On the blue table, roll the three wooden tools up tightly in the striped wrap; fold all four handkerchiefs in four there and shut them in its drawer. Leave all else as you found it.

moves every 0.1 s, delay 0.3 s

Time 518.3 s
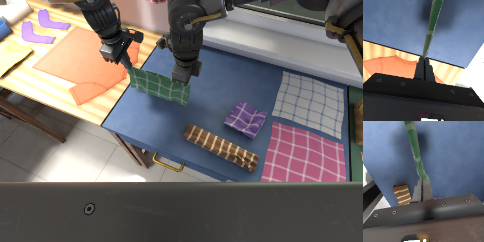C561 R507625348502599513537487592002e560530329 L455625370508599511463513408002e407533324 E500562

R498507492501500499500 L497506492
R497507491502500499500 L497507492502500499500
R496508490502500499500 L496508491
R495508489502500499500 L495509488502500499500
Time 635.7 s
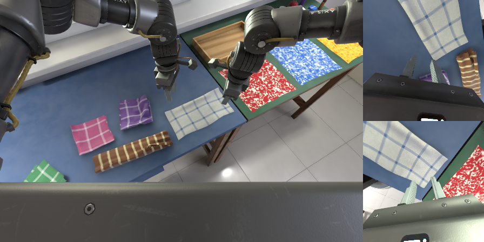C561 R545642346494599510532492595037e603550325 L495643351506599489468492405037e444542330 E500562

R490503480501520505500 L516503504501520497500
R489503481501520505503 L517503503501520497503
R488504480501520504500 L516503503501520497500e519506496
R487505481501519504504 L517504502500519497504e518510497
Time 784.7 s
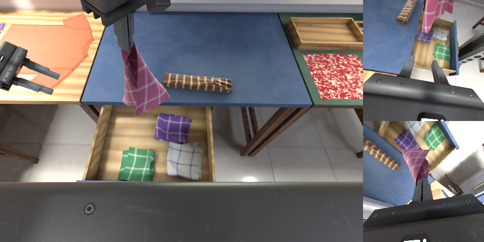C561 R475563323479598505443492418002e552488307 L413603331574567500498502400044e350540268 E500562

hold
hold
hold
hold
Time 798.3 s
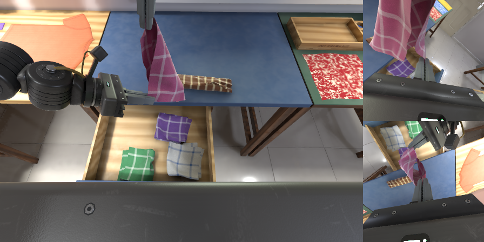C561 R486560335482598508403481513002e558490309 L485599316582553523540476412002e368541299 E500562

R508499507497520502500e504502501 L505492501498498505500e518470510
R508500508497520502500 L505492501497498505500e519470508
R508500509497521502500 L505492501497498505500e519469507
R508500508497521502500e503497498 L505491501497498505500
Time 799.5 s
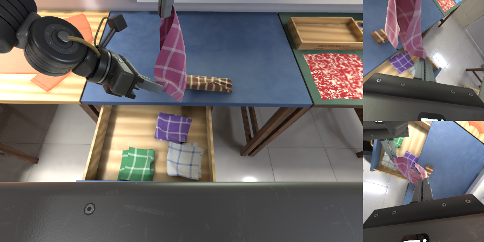C561 R494560345483598510446483582002e563490310 L491589317567572520552474419002e389509306 E500562

R508500508497520502500 L503489501496498506500
R507500508497520501500e501497498 L503491500496498506500
R507500508497520501500e500496497 L503490500496498506500
R507499507497520502500e501498499 L502490499497498506500
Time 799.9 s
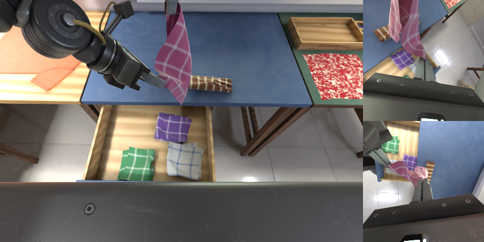C561 R498560348484598510471485595002e564490311 L492585318560578518556475421002e396499305 E500562

R507500507497520502500 L502490499497498506500
R507500508497520502500 L503491500496498506500
R507500508497520502500e502500500 L503492501496498505500
R507500508497521502500e502498498 L502492501497498505500
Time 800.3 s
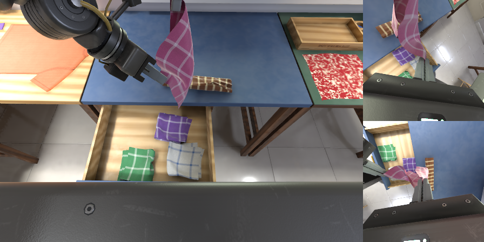C561 R501560351484598510499489599002e565490310 L493581317553583516560476424002e402491302 E500562

R506500507498520502500e502499499 L502491500497498505500
R506501506498520502500 L502491499497498506500
R506501507498520502500 L502492499497498506500
R507501508498520502500e502501501 L502493500497498505500
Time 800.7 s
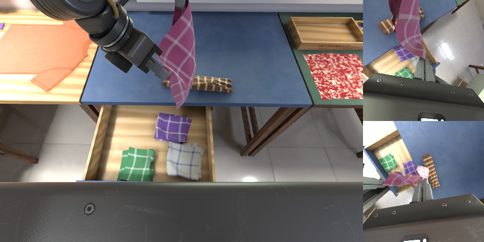C561 R503560354485598510527494596002e566490310 L494578318546588513564477427002e407486299 E500562

R506502507498520502500e501498499 L502493500496498505500
R505501506498520502500e501499500 L501492500496498505500
R505502506498520502500e501503502 L501492499497498505500
R506502507498520502500e501504503 L501492500497498505500
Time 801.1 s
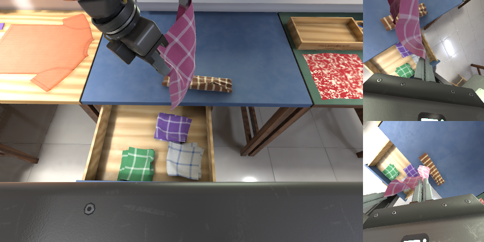C561 R506560357485598512552498585002e566491311 L494575317539591510568478430002e412481297 E500562

R507503507498520502500e500500500 L501493500497499505500
R506502507498520502500e500498499 L501493500497499506500
R506502507498520502500 L501493499497498506500
R505501507498520502500 L501492499497498505500
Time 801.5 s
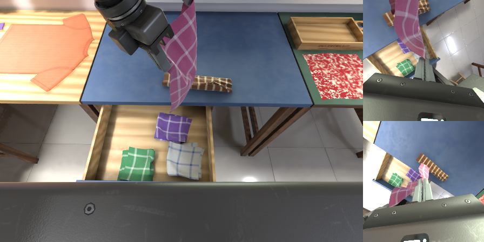C561 R508561360486598513573502568002e567492312 L495572317533594506571480432002e416478295 E500562

R506502507498521502500 L501492499497498505500
R506503507498521502500 L501492500497498505500
R506504507498520502500 L501493500497498505500
R506503506498519502500 L502493500497498505500
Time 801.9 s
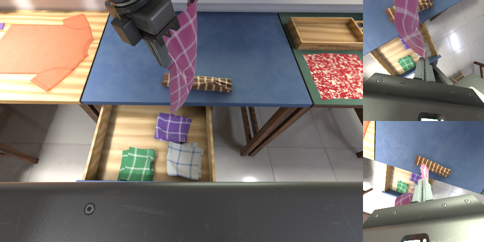C561 R510562363487598514589505545002e567492312 L495569317526597503574482435002e421476294 E500562

R505502506498518502500 L501493499497499505500
R504502505498517501500e497499499 L501494499497499505500
R504502504498514501500e496495497 L500495500498499504500
R503500503499511501500 L500496500498499503500
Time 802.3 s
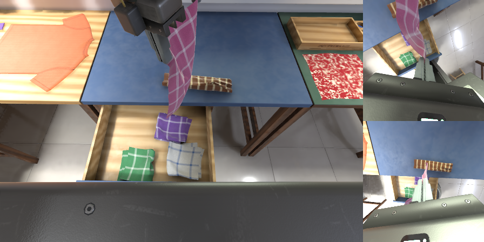C561 R512563365488598514598509519002e568495314 L496566317519598500576485437002e425474292 E500562

R502500502
L501499500
R500500501500501500500
hold
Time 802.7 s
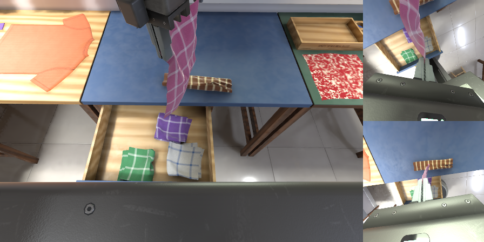C561 R514564367489598514599511501002e567494314 L496564317514599497578487438002e429473292 E500562

hold
R500500499
hold
hold
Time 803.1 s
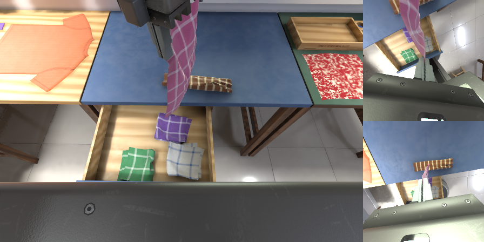C561 R514564367489598514599511499002e567495314 L496564317514599496578487439002e430473292 E500562

hold
hold
hold
hold
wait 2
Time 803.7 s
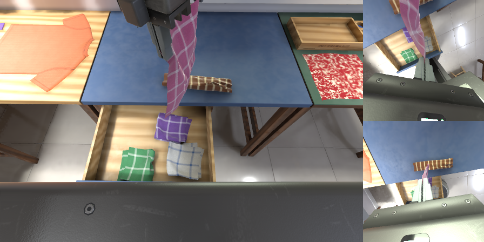C561 R514564367489598514599511500002e567495314 L496564317514599496578487439002e429473292 E500562

hold
hold
hold
B500500497
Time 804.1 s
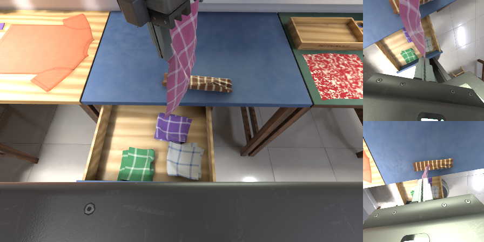C561 R514564367489598514599511500002e567495314 L496564317514599496578487439002e430473292 E500562

B500500490
B500500482
B500500474
R502500500 B500500467
B500500459
L501500500 B500500452
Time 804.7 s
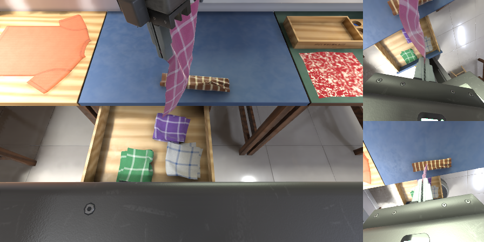C561 R514564367490598514599511500002e567495314 L496564317514599496578487439002e430473292 E500562

B499500446
B499500440
R502499499 B500500434
B500500427
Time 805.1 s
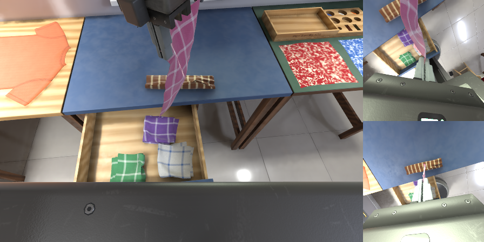C561 R514564367489598514599511500002e567495314 L496564317514599496578487439002e430473292 E500562

L502500500 B499500424
B499500420
B499500417
B499500415
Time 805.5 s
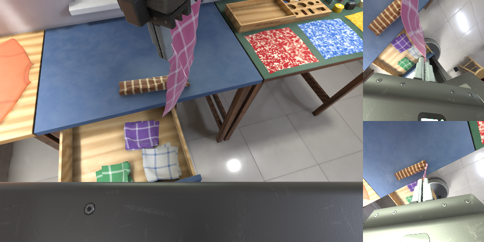C561 R515564367489598514599511500002e568494314 L496564317514599496578487439002e430473292 E500562

B499500412
B500500412
R501500500 B500500411
B499500410
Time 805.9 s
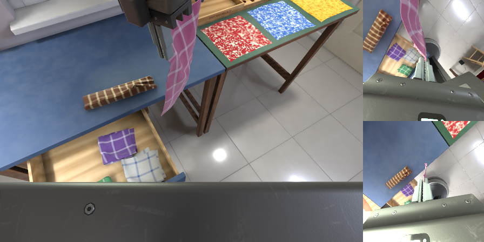C561 R515564367489598514599511500002e568494314 L496564317514599496578487439002e430473292 E500562

B499500412
B499499412
B499499416
B499499420
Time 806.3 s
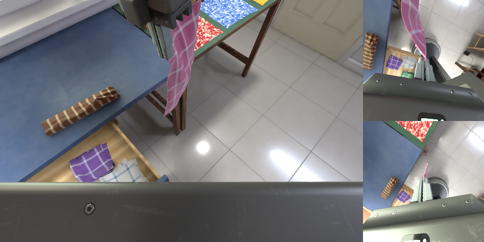C561 R515564367489598514599511500002e567495313 L496564317514599496578487439002e430473291 E500562

B499499423
R499500499 B499499427
B499499433
B500499437
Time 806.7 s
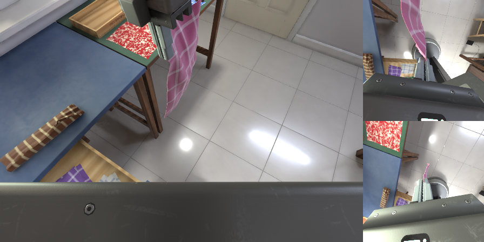C561 R515564367489598514599511500002e567495314 L496564317514599496578487439002e430473292 E500562

B500499443
R499500500 L499500500 B499499451
B499499458
R498499499 B499499464
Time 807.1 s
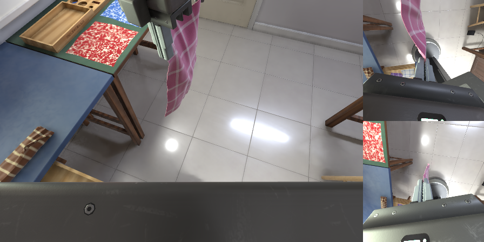C561 R515564367489598514599511500002e567495314 L496564317514599496578487439002e430473292 E500562

B499499471
L499500500 B499499479
R499500500 B500499486
R498500500 B501499495
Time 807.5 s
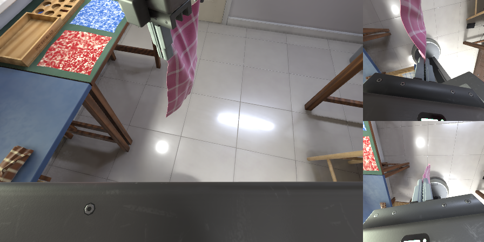C561 R514564367489598514599511500002e567495314 L496564317514599496578487439002e430473292 E500562

B508499500
B521499502
B536499505
B549500512
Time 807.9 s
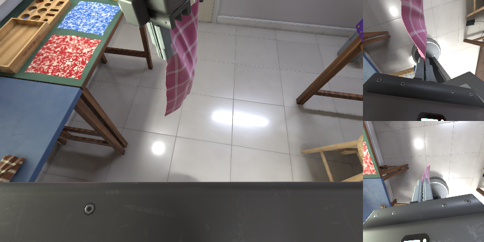C561 R514564367489598514599511500002e567495314 L496564317514599496578487439002e429473292 E500562

B558501513
L498501503 B562501512
B563502510
B561502508
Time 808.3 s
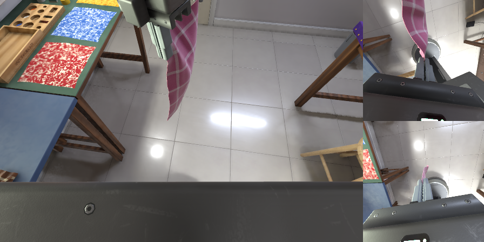C561 R514564367489598515599511500002e566495315 L496564317514599497578487439002e429473293 E500562

B554502507
B541502504
B528502504
B513502503
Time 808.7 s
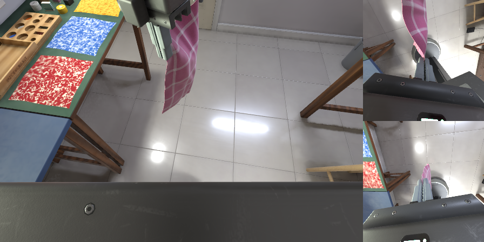C561 R514564367489598514599511500002e567495314 L496564317514599496578487439002e430473292 E500562

B504502504
B502502508
B504502515
B506502524
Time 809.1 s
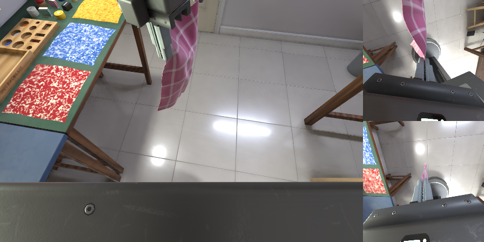C562 R514565367489599513599511500002e567495312 L496564317514599496578487439002e429473290 E500562

R498502503 B508502533
L498500501 B510502541
B512502548
R499499499 L498499498 B513502555
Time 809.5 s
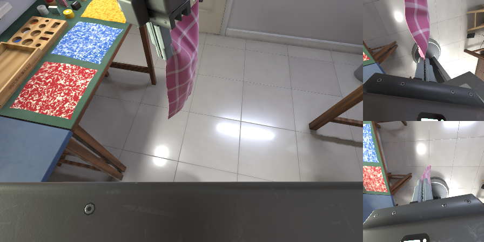C561 R514564367489598514599511500002e567495314 L496564317514599497578487439002e429473292 E500562

R499500501500499500500 L499500500 B514502560
L499500501500499500500 B516503565
B518503572
B519503575
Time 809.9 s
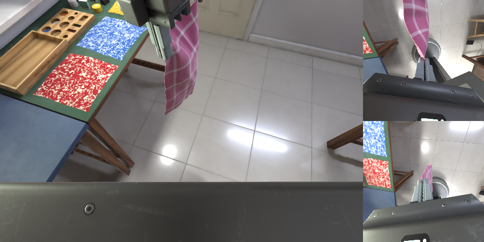C561 R514564367489598514599511499002e566495314 L496564317514599497578487439002e429473292 E500562

B519503576
L500500499 B520503580
R500499499 B520503583
B520503583
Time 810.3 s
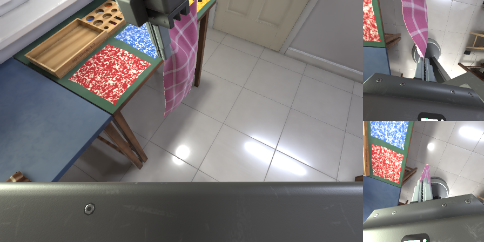C561 R513564367489598514599511500002e566495314 L496564317514599497578487439002e429473291 E500562

B521503586
B521503585
B520503584
B519503582
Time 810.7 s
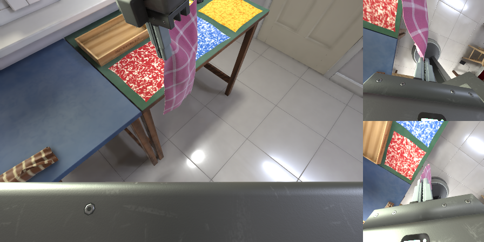C561 R513564367489598514599511500002e566495314 L496564317514599497578487439002e429473292 E500562

B519503579
B518503575
B518503572
B516503567
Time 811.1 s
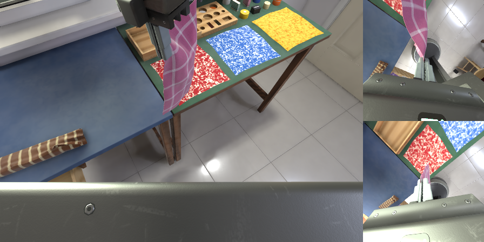C561 R513564367489598514599511500002e566495314 L496564317514599496578487439002e429473291 E500562

B515503562
B513503555
B512503551
R501500499 B511502544
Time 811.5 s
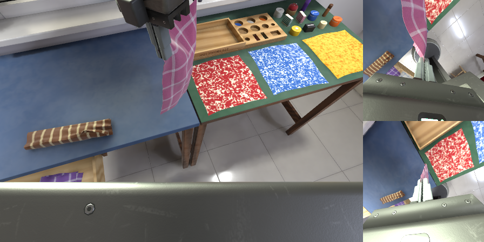C561 R513564367489598514599511500002e566495314 L496564317514599497578487439002e429473291 E500562

B509502539
R501500500 L501500500 B507502531
B505502526
R502499499 B503502519
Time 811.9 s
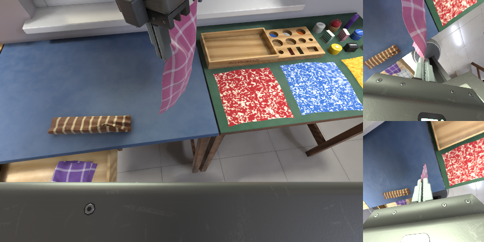C561 R513564367489598514599511500002e566495314 L496564317514599497578487439002e429473292 E500562

B501502511
R502499499 Le502498497
hold
hold
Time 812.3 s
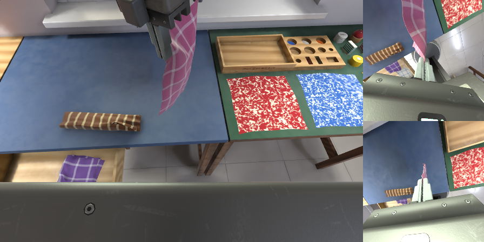C561 R514564367489598514599511500002e567495314 L496564317514599497578487439002e429473291 E500562

hold
L500500500
hold
hold
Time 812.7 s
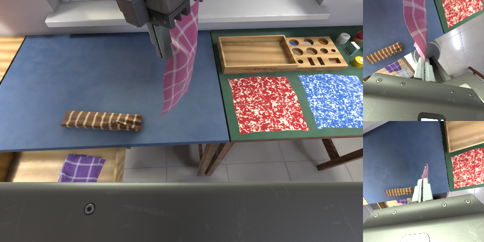C561 R514564367489598514599511500002e567495314 L496564317514599497578487439002e430472291 E500562

hold
B500500500
hold
hold
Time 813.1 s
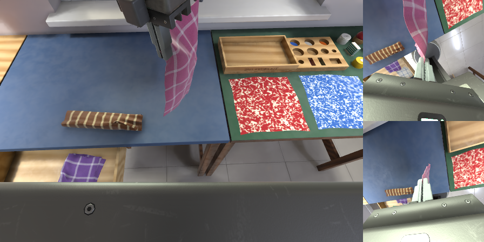C561 R514564367489598514599511500002e567495314 L496564317514599497578487439002e430472291 E500562

hold
hold
hold
hold
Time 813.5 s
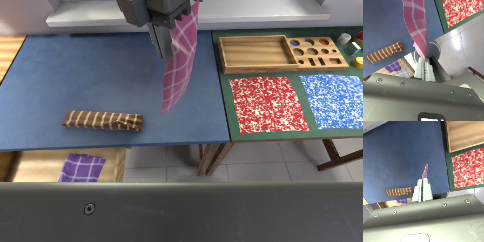C561 R514564367489598514599511500002e567495314 L496564317514599497578487439002e430472291 E500562

hold
hold
hold
hold
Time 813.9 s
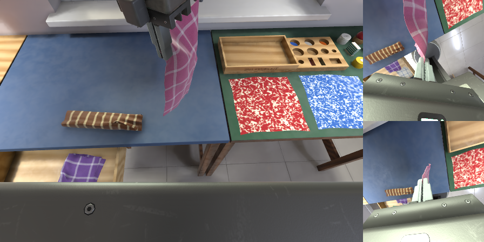C561 R514564367489598514599511500002e567495314 L496564317514599497578487439002e430472291 E500562

hold
hold
hold
hold
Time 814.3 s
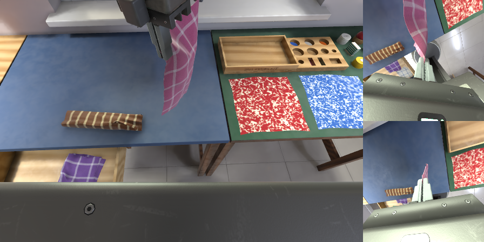C561 R514564367489598514599511500002e567495314 L496564317514599497578487439002e430472291 E500562

hold
hold
hold
hold
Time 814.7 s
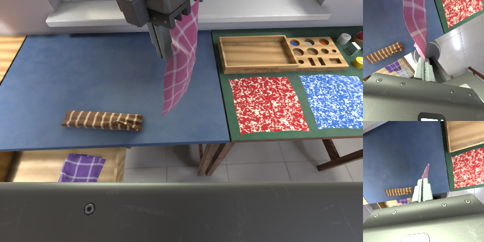C561 R514564367489598514599511500002e567495314 L496564317514599497578487439002e430472291 E500562

hold
hold
hold
hold
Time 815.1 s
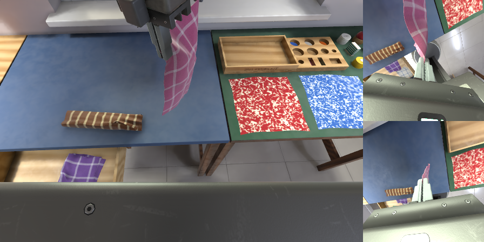C561 R514564367489598514599511500002e567495314 L496564317514599497578487439002e430472291 E500562

hold
hold
R511505500500500499500 L511505498500500501500
R523511501 L522511497
R534516502499499498500 L533516496500500502500
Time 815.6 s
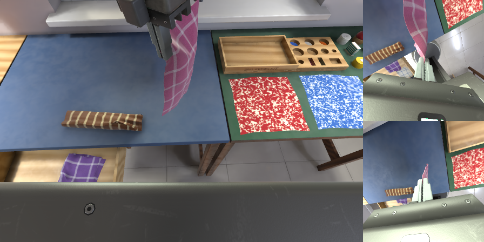C561 R514564367489598514599511500002e567495314 L496564317514599497578487439002e430472291 E500562

R538517502498499498500 L537517496500500502500e535512515
R534518501498499497500 L533518495501499503500e532518520
R527518500499500497500 L526518495e525523524
R519518500499500497500 L518518495500500500500e515525525
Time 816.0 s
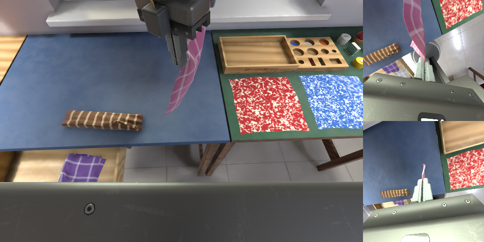C561 R523568367491599513600509501002e573496315 L505568316512599497578489439002e437474294 E500562

R515518499499500497500 L513518495e508527526
R512518498499500497500 L510518495499500498500e503528525
R510517498 L509518495e501528524
R508517497499500498500 L507517495499500497500e500527521
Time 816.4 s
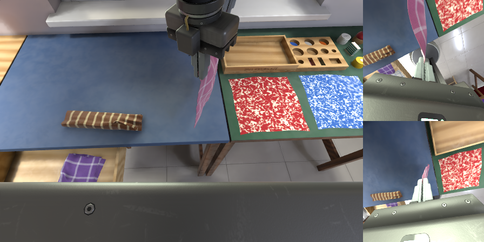C561 R533576368495599511600505501002e581499316 L515576314510599497579490439002e448482302 E500562

R505516498499500497500 L504516497499500497500e498524518
R497515500499500496500 L497515500499500497500
R488514504499499496500 L489514504499500497500
R480513506499499496500 L480513506499500496500
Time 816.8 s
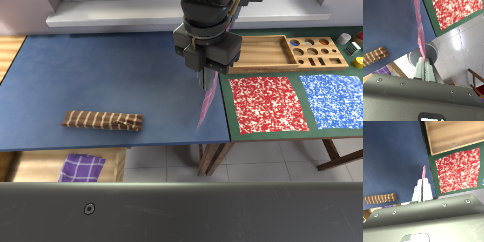C561 R537583367498599510600502501002e583502317 L518583312513599495578487439002e449493312 E500562

R475513508499500496500 L474513508499500496500
R472512510 L471513509499500496500
R471513510499500497500 L471513510499500497500
R471513510e458512503 L471514510499500498500
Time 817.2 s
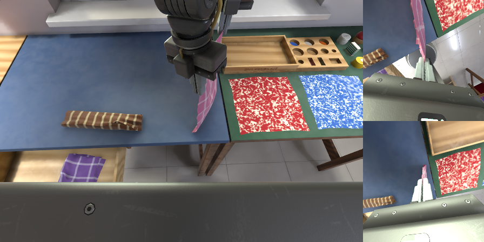C561 R532588368503600509600497502002e576506320 L513588314517598494578483440002e443499317 E500562

R470515510500500498500e456514501 L471514510499500499500
R469516511 L469516511
R468518511 L469518511
R472518510 L472518510e475512501
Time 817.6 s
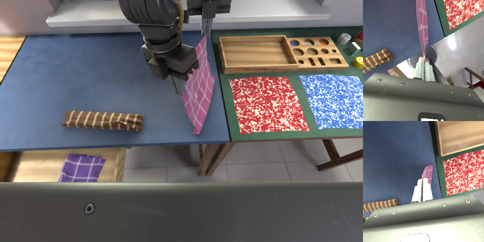C561 R521594372506600507600494501002e560511322 L502594318521597493577479440002e429505319 E500562

R477515508 L477516508e480509500
R487509504 L487509504e488503499
R495503501
hold
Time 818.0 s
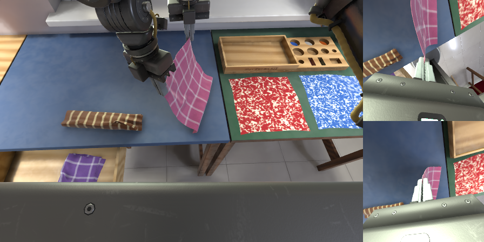C561 R510601376507600507600493501002e544518322 L490601322522597492577478440002e418510320 E500562

R501499500
L500500500
hold
L499500500500500499500
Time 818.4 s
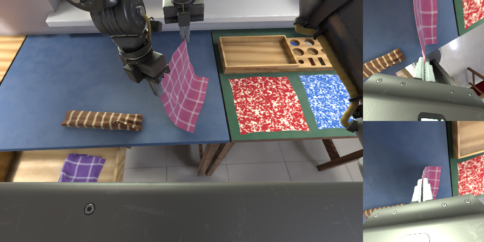C561 R507602377507599508600493501002e539521322 L488602323521597493577479440002e415511320 E500562

R500500500 L499500500
hold
hold
hold
